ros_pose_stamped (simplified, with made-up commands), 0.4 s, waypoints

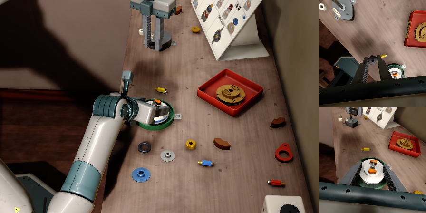R 610 -91 45, 47 67 -57, 82 -57 0, 68. L 627 86 141, 0 0 -100, 80 -60 0, 28. Base. Camera 513 -1127 951, 8 75 -66, 99 -11 0
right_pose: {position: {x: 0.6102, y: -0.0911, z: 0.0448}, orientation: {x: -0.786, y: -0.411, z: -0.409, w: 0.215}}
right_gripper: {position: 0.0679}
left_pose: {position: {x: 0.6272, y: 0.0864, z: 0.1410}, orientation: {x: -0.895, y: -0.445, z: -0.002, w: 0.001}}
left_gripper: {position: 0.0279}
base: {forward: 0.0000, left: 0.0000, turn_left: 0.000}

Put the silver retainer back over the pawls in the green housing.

right_pose: {position: {x: 0.6147, y: -0.1190, z: 0.0987}, orientation: {x: -0.786, y: -0.410, z: -0.409, w: 0.216}}
right_gripper: {position: 0.0459}
left_pose: {position: {x: 0.6273, y: 0.0865, z: 0.1411}, orientation: {x: -0.895, y: -0.445, z: -0.002, w: 0.001}}
left_gripper: {position: 0.0000}
base: {forward: 0.0001, left: 0.0000, turn_left: 0.000}
